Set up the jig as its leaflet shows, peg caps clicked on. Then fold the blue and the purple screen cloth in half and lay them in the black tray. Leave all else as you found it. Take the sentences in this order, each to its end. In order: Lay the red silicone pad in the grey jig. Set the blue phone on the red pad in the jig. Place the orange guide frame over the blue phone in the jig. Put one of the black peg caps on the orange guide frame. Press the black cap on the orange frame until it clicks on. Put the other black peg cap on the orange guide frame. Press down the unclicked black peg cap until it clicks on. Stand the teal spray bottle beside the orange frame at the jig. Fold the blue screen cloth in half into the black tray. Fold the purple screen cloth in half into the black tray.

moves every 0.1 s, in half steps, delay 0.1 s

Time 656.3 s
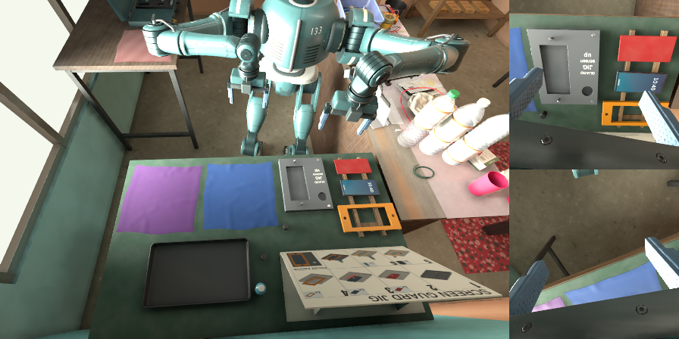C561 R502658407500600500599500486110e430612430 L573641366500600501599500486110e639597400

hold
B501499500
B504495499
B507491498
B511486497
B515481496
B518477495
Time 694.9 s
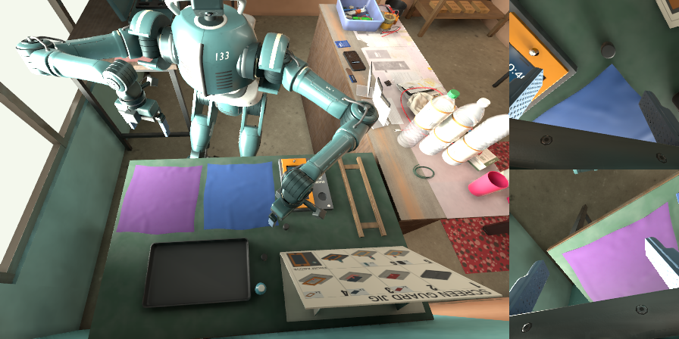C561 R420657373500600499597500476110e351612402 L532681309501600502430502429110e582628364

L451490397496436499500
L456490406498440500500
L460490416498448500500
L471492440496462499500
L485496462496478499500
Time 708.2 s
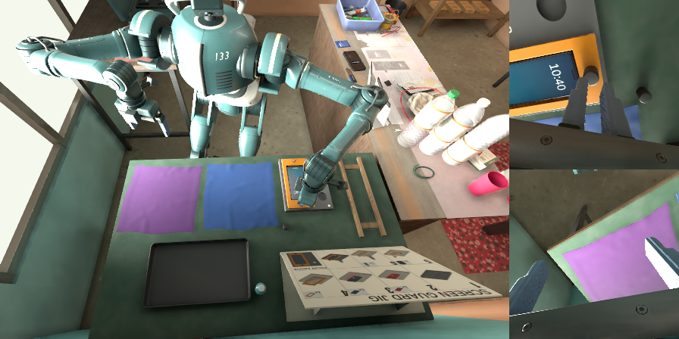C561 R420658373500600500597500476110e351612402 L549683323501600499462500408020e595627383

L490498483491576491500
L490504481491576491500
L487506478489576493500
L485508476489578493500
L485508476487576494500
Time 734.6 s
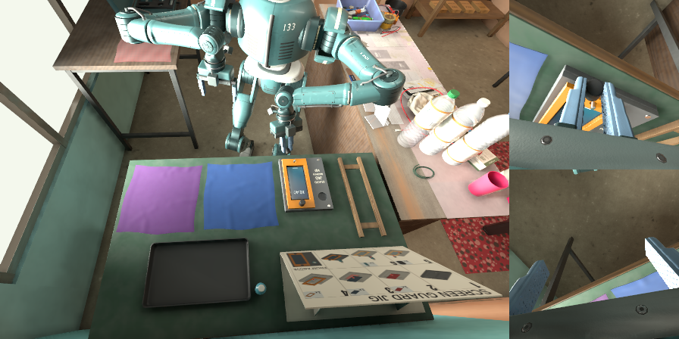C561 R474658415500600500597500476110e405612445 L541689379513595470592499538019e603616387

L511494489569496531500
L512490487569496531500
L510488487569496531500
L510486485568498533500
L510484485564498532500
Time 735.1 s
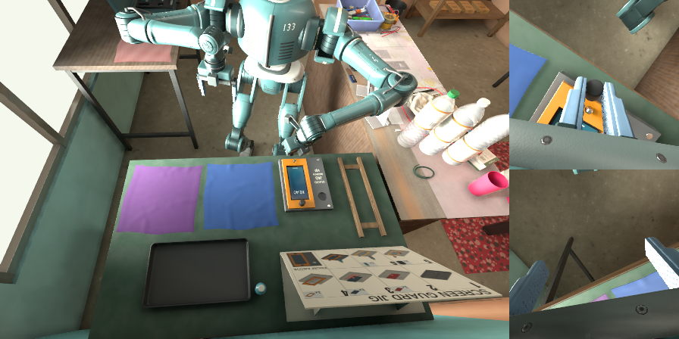C561 R474658415500600499597500476110e405612445 L543687375485594532591500542019e617622393

L510482485561496530500
L507484489551498525500
L505488491536498519500
L503494494519498510500
hold
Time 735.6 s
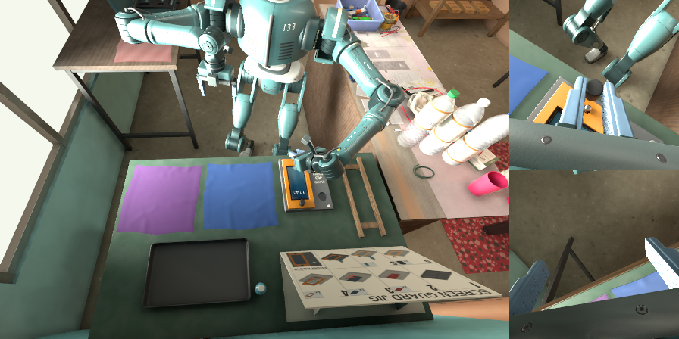C561 R474658415500600500597500476110e405612445 L546683372466565568590501544019e613632391

hold
hold
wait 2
L502502498
L503502494
L503504492
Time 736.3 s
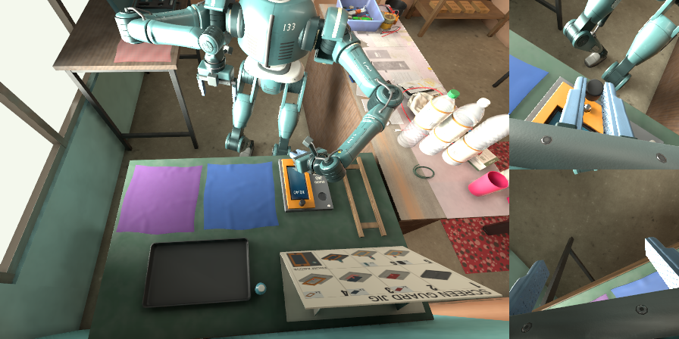C561 R474658415500600500597500476110e405612445 L546683371465564568589501545019e612632391

L503504492
L505504493
L505504493
L505504493
L505504493
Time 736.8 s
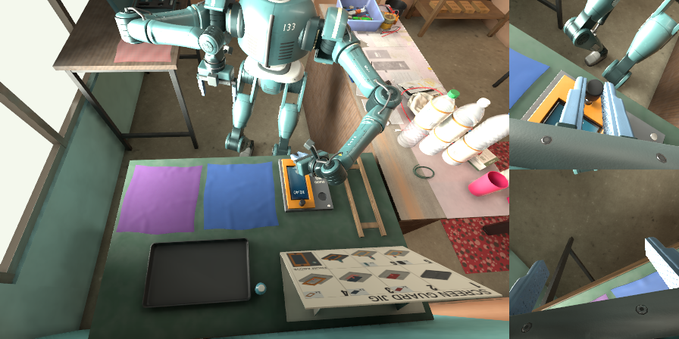C561 R474658415500600500597500476110e405612445 L547684369465564568590501545019e611633390

L502506496
L500508500
L500510500
L500508500
L500508500
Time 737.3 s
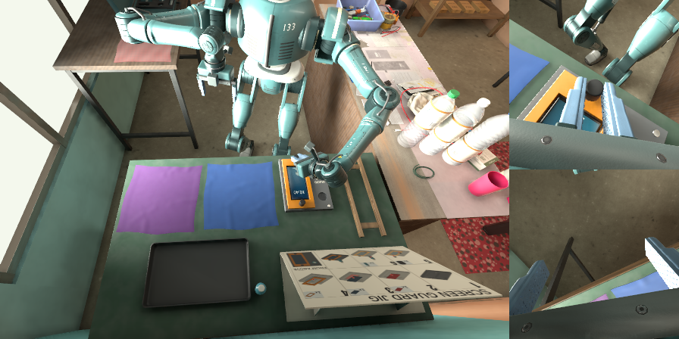C561 R474658415500600500597500476110e405612445 L547686369465564568590501545019e610634390

L500506500
L500508500
L500508500
L500506500
L500508500
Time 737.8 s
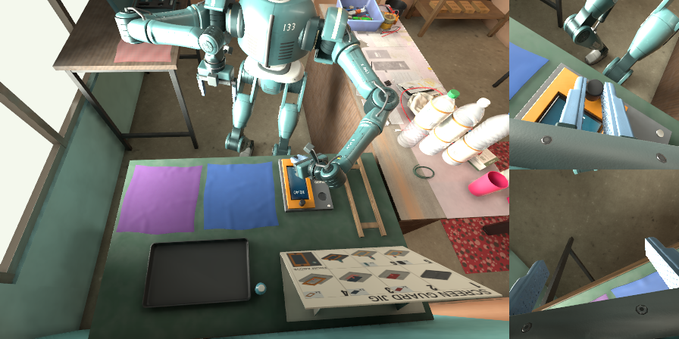C561 R474658415500600500597500476110e405612445 L547687369465564568590501545019e610635390

L500510500
L500508500
L500506500
L500506500
L500508500
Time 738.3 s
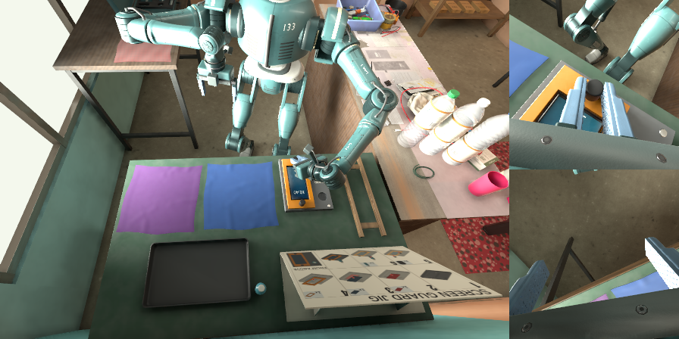C561 R474658415500600499597500476110e405612445 L547689369465564568590501545019e609635390

L500500500
hold
hold
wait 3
L500500500500500500510
hold
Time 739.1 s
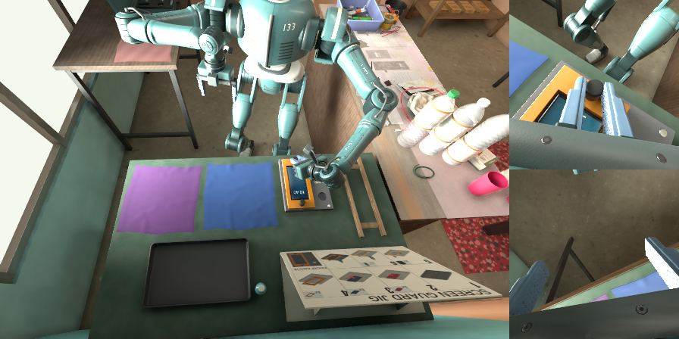C561 R474658415500600500597500476110e405612445 L547689369465564568589501545019e609635390

hold
hold
hold
L500484500
L498468502498500500500
L498472502479500489500
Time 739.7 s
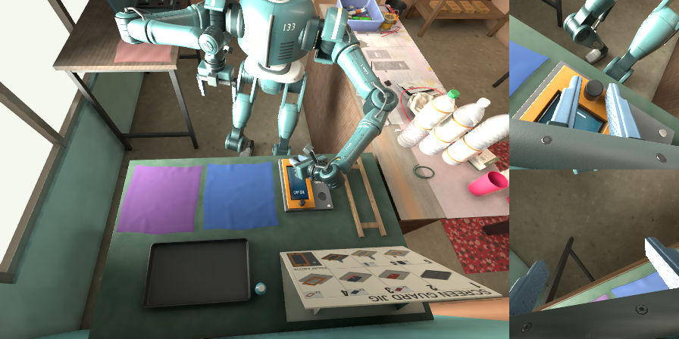C561 R474658415500600500597500476110e405612445 L547688369466564568589501545029e610635390

L500490500458500479500
L502500498443502471500
L502502496436500466500
L501500494434500465500
L501498496435500470500
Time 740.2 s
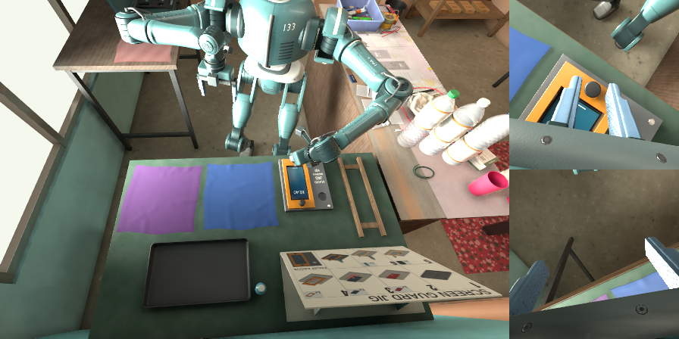C561 R474658415500600500597500476110e405612445 L547685369481590539590500544029e617625393

L501498496451500476500
L500498498466500484500
L500500498483500492500e492486497
hold
hold
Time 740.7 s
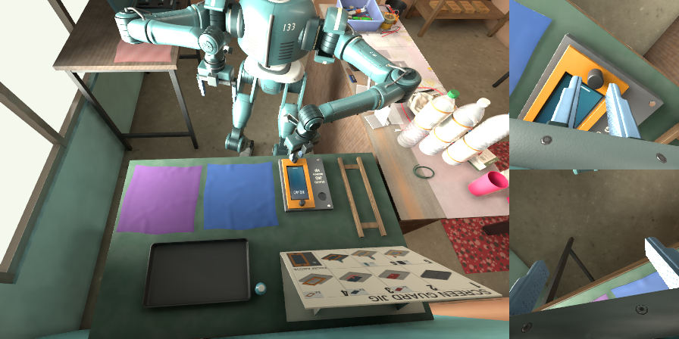C561 R474658415500600500597500476110e405612445 L547684368499600500590501544029e618618393

hold
L500500500500500500471
hold
hold
hold
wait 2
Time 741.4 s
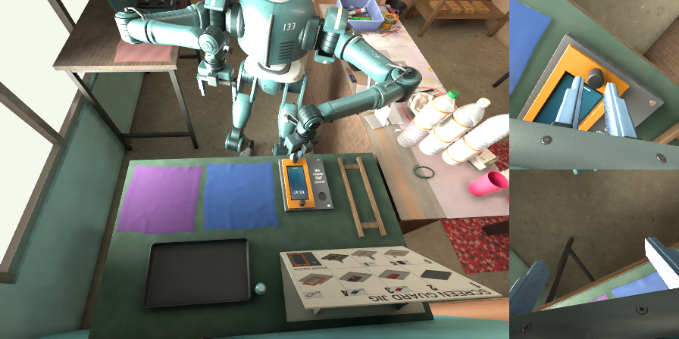C561 R474658415500600500597500476110e405612445 L547684368499600500590501544019e618618393

hold
hold
hold
L500504500
L500508500
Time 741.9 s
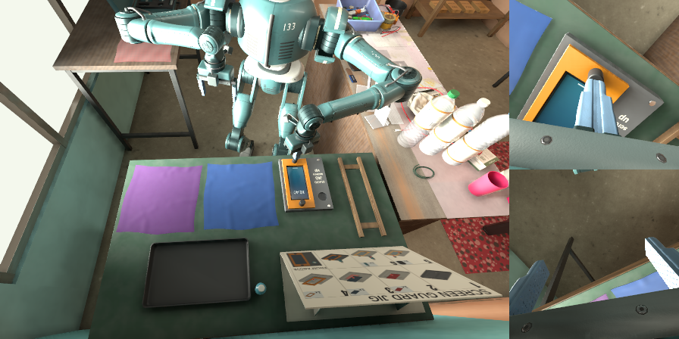C561 R474658415500600500597500476110e405612445 L547685368499600500590501544000e618618393

L502510500
L502510500500500498500
L500510500
L498510500
L500510502
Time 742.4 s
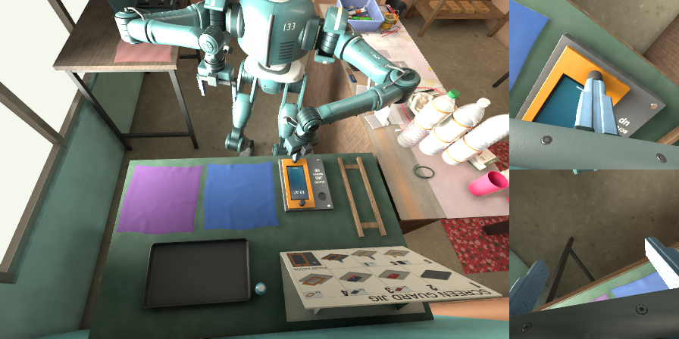C561 R474658415500600500597500476110e405612445 L547687368500600500590500544000e617619393

L500512502
L500516502
L500520502
L500522502
L500526502
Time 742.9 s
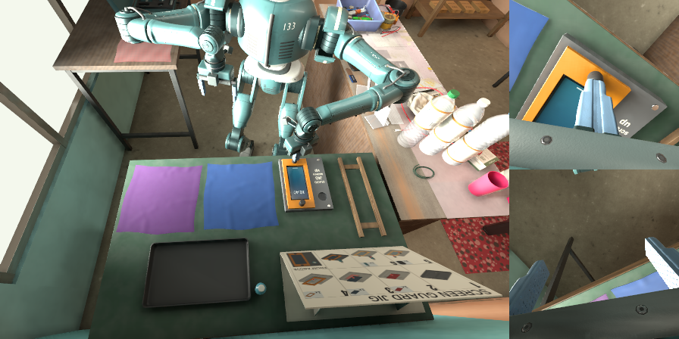C561 R474658415500600499597500476110e405612445 L547687368500600499590500544000e617619393

L502530502
L502534502
L502538502
L502542502
L502546502
L500504498
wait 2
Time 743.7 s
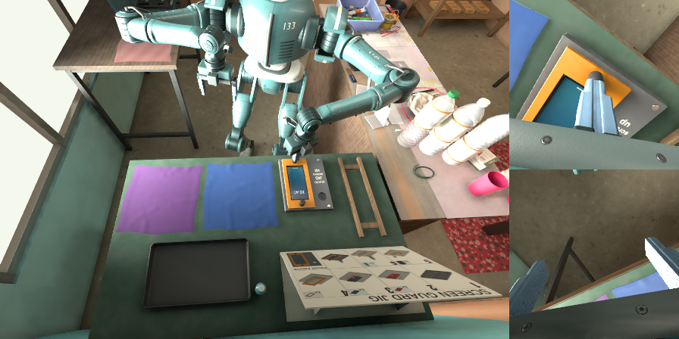C561 R474658415500600499597500476110e405612445 L547687368500600500590500544000e617619393

hold
L500504502
hold
R500502500 L499496504502500500540
L500478502502500500540
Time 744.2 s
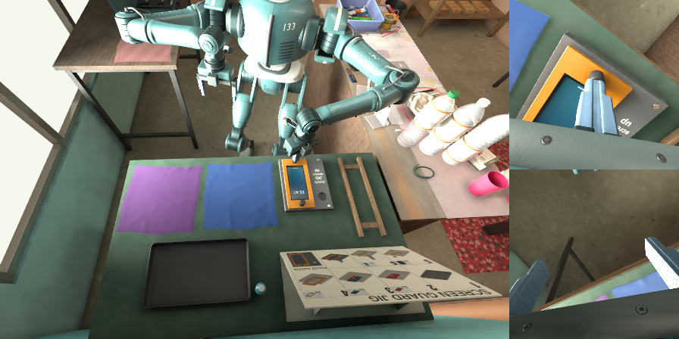C561 R474658415500600499597500476110e405612445 L547687367500600500590500544000e617619393

L495462493502488502540
L488460480504460502534
L480470467505434505500
L475480457507416507500
L472488452507408511500e477496489
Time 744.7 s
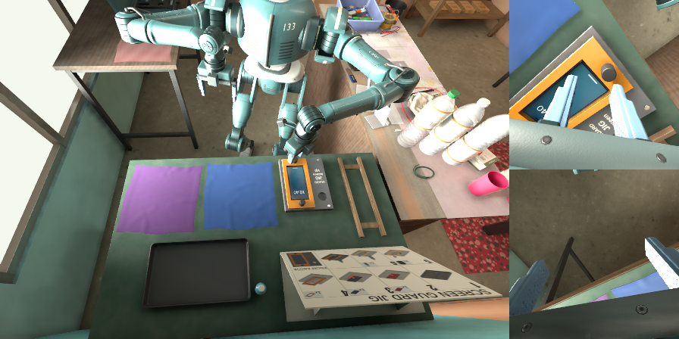C561 R474658415500600500597500476110e405612445 L544680363497600503570500571043e615617392

L470492450504406513500e477498489
L470490448502406512500e481496492
L471490446500404512500
L473490444498404512500
L471492442496404514500
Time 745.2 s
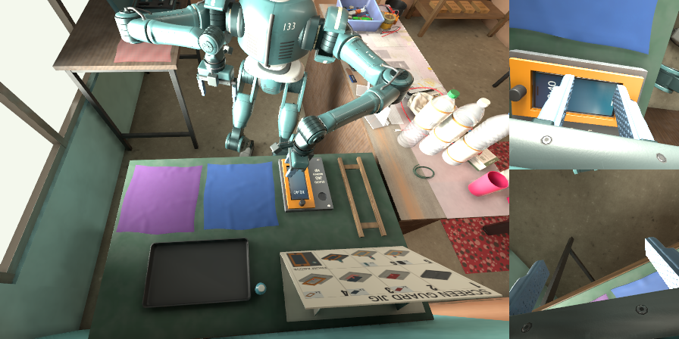C561 R474658415500600500597500476110e405612445 L536677349485599499491500600045e609616389

L473492442495404511500
L475490442493404511500
L477488443491404509500
L477490443489404509500e453480488
L479490445489406507500
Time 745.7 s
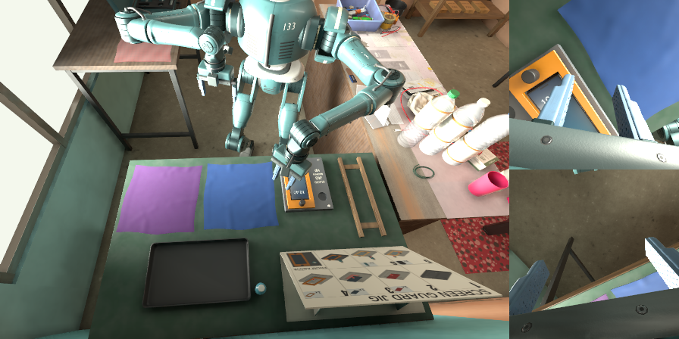C561 R474658415500600500597500476110e405612445 L529674334485597480418499558045e602615387

L482490449487412504500
L485492458490426501500
L490494470492448501500
L496496483496470499500
L499498494498486500500
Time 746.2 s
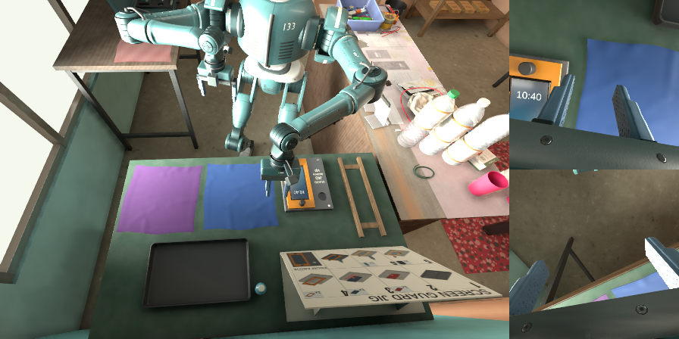C561 R474658415500600500597500476110e405612445 L525672323501594466400500497045e587612384

hold
L500500500
hold
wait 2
B506500500
B517500500
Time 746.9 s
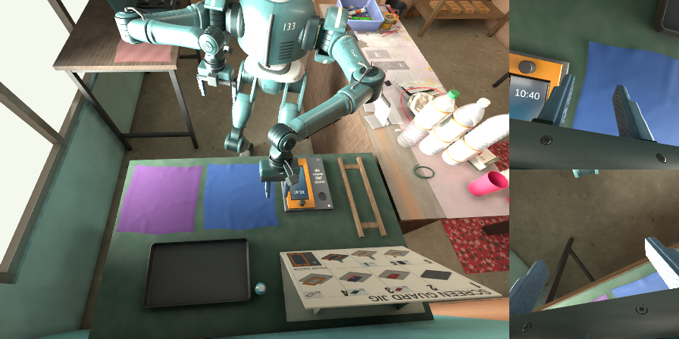C561 R474658415500600500597500476110e405612445 L525672323502594466400500494045e586612384

B531501501
B543501501
B553501501
B560502501
B564502501
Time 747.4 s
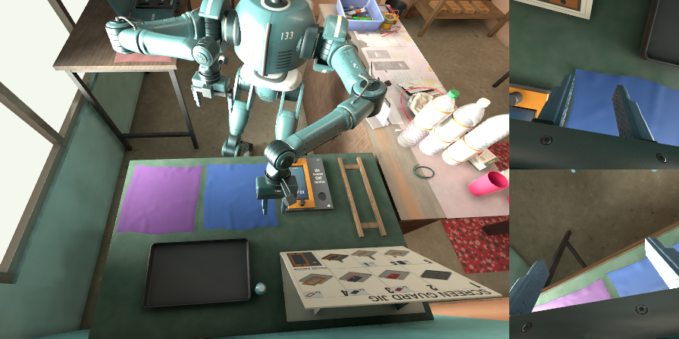C561 R471658398500600499597500477110e401612428 L522672306502594466400500494045e582612368

B564502501
B562501501
B558501501
B551501500
B540501500
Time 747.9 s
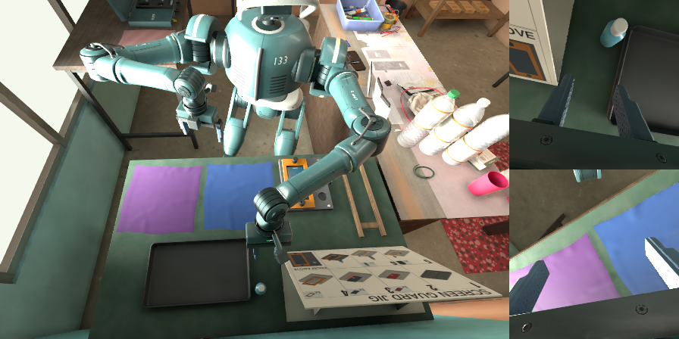C561 R464658366500600500597500477110e395612395 L516672274502594466400500493045e576612335

B527501500
B514500501
hold
hold
hold
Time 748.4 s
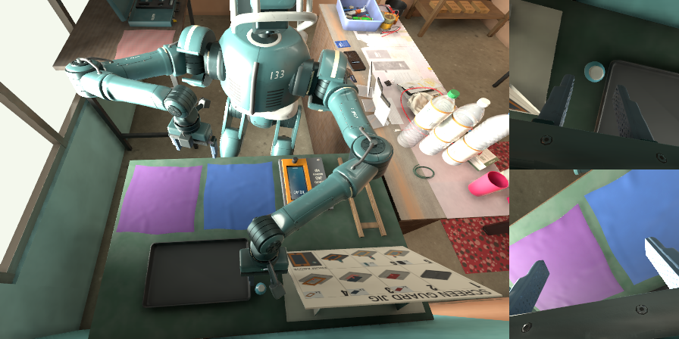C561 R462658353500600500597500477110e392612382 L513672261502594466400500493045e573612323

hold
hold
hold
L498514500500500500510
L496530499
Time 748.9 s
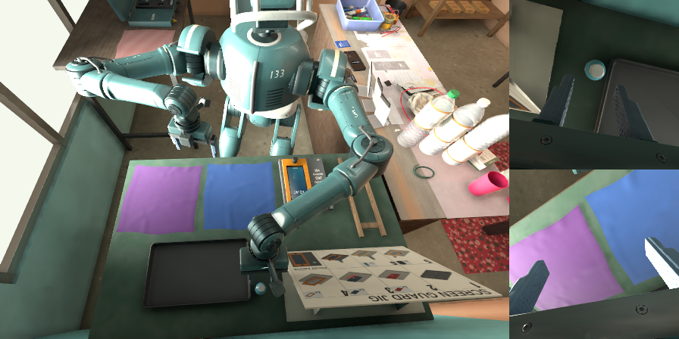C561 R462658353500600500597500477110e392612382 L513672261502594466400500493047e573612323

L497544494
L500546486
L502546482
L500544482
L500540484
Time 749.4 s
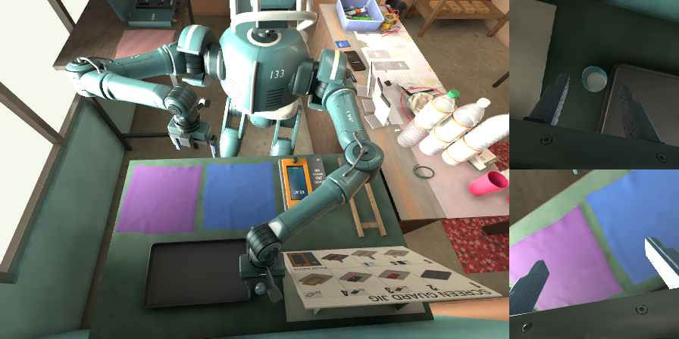C561 R462658353500600500597500477110e392612382 L513684258502594466400500493055e571617322

L502532486
L501518492
hold
hold
hold
hold
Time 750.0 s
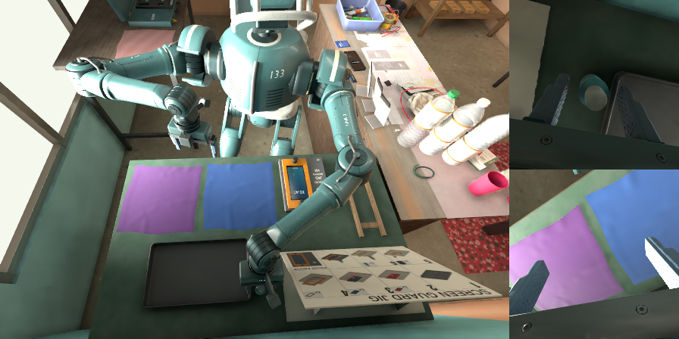C561 R462658353500600500597500477110e392612382 L513689256502594466400500493055e568621322

L502504500500500500469
L502508500
L500508502
hold
hold
L500500500
